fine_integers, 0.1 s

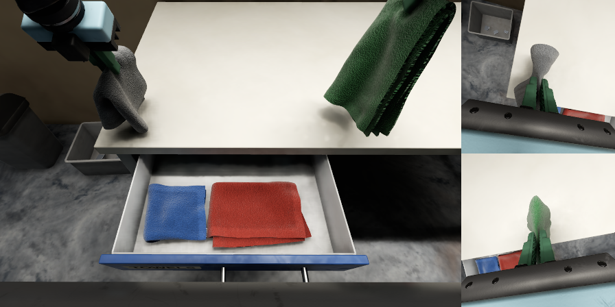R 580 -276 1063, 37 1 -93, 1 -100 0, 8. L 587 233 949, 37 0 -93, 0 -100 0, 8. Base. Head 0 56. Camera 214 0 1202, 56 0 -83, 0 -100 0
58004,-27619,106334,-30825,-99,-5847,810,58726,23321,94884,-30851,65,-5879,777,0,0,0,12,9760

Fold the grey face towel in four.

57997,-27618,106355,-30824,-107,-5846,401,59517,22626,93880,-30840,200,-6017,22,13,-19,0,26,9768
